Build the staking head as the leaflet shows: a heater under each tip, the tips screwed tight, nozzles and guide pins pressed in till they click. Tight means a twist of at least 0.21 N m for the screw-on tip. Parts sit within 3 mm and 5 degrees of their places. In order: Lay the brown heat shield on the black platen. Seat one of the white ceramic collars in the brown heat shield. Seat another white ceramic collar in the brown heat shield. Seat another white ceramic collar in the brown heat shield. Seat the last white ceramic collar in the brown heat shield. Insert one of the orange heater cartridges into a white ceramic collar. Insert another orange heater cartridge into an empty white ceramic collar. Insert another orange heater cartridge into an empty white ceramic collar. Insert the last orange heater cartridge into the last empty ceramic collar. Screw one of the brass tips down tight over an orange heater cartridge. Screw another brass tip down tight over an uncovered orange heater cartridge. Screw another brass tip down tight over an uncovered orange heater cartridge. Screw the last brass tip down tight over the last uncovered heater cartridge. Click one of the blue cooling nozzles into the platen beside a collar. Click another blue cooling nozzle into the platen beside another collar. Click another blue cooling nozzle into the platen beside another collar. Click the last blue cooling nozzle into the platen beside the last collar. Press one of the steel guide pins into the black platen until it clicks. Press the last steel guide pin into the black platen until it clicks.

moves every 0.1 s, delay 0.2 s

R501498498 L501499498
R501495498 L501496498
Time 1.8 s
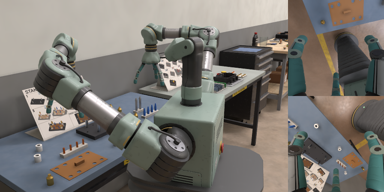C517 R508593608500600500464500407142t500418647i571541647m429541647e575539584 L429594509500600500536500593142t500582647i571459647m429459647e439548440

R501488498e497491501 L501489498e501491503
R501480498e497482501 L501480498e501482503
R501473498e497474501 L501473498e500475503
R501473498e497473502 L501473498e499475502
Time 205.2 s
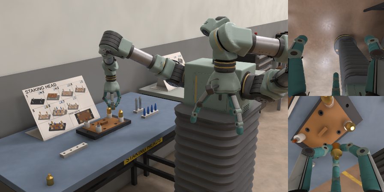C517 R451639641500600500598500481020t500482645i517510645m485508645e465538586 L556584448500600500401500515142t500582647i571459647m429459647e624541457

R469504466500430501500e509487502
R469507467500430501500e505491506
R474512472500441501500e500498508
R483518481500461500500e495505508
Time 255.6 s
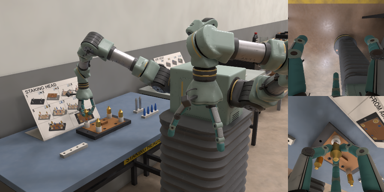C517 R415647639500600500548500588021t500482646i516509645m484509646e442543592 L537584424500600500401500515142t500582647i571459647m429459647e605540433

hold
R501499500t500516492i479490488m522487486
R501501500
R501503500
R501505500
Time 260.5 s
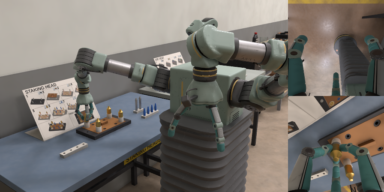C517 R415654639500600501598500481020t500482645i516509645m484509645e434560582 L537584424500600500401500515142t500582647i571459647m429459647e606540433

R502499500501558500500
R502499500501558500500
R502499500500558500500
R502499500500557500500
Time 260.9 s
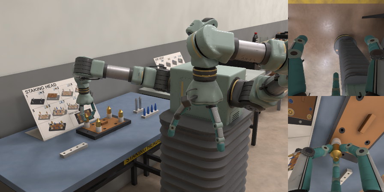C517 R415654639501600501565500424020t500482645i516509645m484509645e432568577 L537584424500600500401500515142t500582647i571459647m429459647e606540433

R502499500500557500500
R502499500500558500500
R502499500500558500500
R502499500500558500500
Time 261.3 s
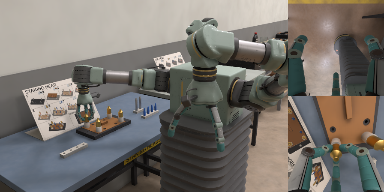C517 R415654639501600500498500400020t500482645i516509645m484510645e431578573 L537584424500600500401500515142t500582647i571459647m429459647e606540433

R502499500501558500500
R502499500501558500500
R502499500500558500500
R502499500500558500500
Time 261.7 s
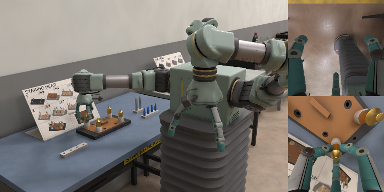C517 R415654639501600500437501423020t500482645i516509645m484510645e431586572 L537584424500600500401500515142t500582647i571459647m429459647e606540433

R502499500500557500500
R502499500500557500500
R502499500500558500500
R502499500500558501500t499520489i473488482m528482479
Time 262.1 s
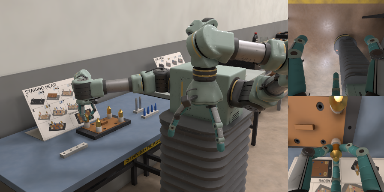C517 R415654639501600500405501469020t500482645i516509645m484510645e431592571 L537584424500600500401500515142t500582647i571459647m429459647e606540433

R501499500501558500500
R501499500501558500500
R501499500500558500500
R501499500500558501500
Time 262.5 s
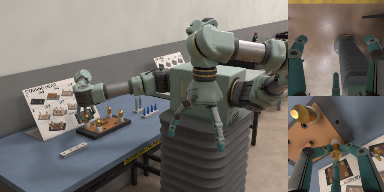C517 R415655638501600500406501534020t500482645i516509645m484509645e432600572 L537584424500600500401500515142t500582647i571459647m429459647e606540433

R501499500500558501500
R501499500500558500500
R501499500500557500500
R501499500500557500500t499520489i473488483m527483480
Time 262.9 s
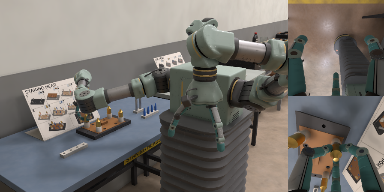C517 R415655638500600500447500585020t500482645i516509645m484509645e433607573 L537584424500600500401500515142t500582647i571459647m429459647e606540433

R501499500500558501500
R501499500500557501500
R501499500500543501500
R501499500500525500500
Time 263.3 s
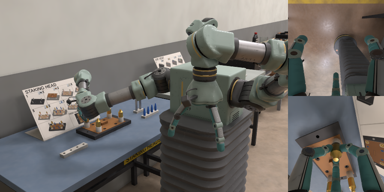C517 R415655639500600500518500598020t500482645i515509645m484509645e436616576 L537584424500600500401500515142t500582647i571459647m429459647e605540433

hold
hold
hold
hold
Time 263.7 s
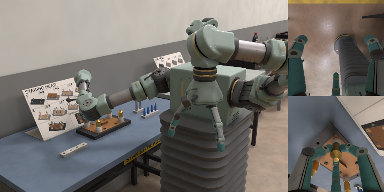C517 R415655639500600500539500592020t500482645i515509645m484509645e437618577 L537584424500600500401500515142t500582647i571459647m429459647e605540433

R502500500500497500500t499512494i483493491m518489489
R502500500500494500500t500502499i497499499m503498499
R501500500500492500500t500499500i501500500m499500500
R501500500500488500500t500498500i502501500m498501500
R502500500500470500500t500497500i503501500m498502500
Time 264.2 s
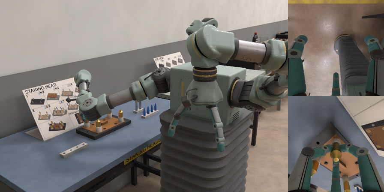C517 R415655639500600500537500593021t500482645i516510645m483509646e436618577 L537584424500600500401500515142t500582647i571459647m429459647e605540433

R502499500500450500500t500494500i506503500m495503500
R502498500500435500500t500490501i508504501m492505501
R502498500500429501500t500492501i507504501
R502498500500428500500
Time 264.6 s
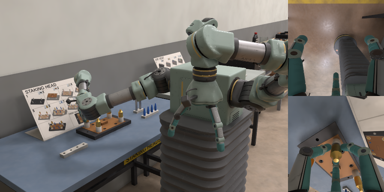C517 R415655639500600500508500600029t500477645i519511646m480511646e436616575 L537584425500600500401500515142t500582647i571459647m429459647e605540433

R502498501500427500500
R502498501500427500500
R501498501500426500500e494468494
R501498500500426500500
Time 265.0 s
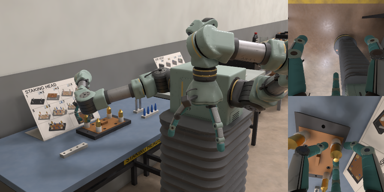C517 R415655639500600500426500567045t500470646i526515646m473515647e433606572 L537584424500600500401500515142t500582647i571459647m429459647e605540433

R501498500500426500500
R502498500500427500500
R502498500500427500500
R501498500500427500500
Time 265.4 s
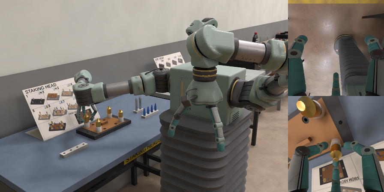C517 R415655639500600500401500490045t500470646i526515646m473515647e431595571 L537584424500600500401500515142t500582647i571459647m429459647e606540433

R501498500500426500500
R501499500500426500500
R501498500500426500500
R501498500501427500500
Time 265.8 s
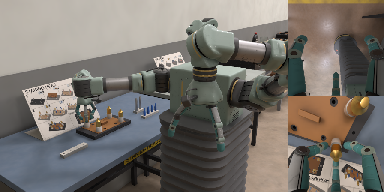C517 R415655639501600499441500419045t500470646i526515646m473515647e431586572 L537584424500600500401500515142t500582647i571459647m429459647e605540433

R502498500500427500500t500504500i497498500m504498500
R502498500500427500500t500503499i496497499m505497498
R502498500500426500500t500511496i486492494m515492494
R501499500500426501500t500502499i497499499m503498499
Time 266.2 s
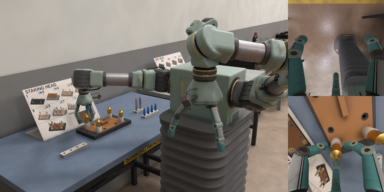C517 R415655639501600500510500400044t500471646i526515646m474515647e431579573 L537584424500600500401500515142t500582647i571459647m429459647e605540433

R501499500500426501500t500508498i490495497m510494497
R502498500500427500500t500513495i485491492m516491492
R502498500500427500500t500510496i488492494m513493493
R501498501500427500500t500513494i483488489m518491489
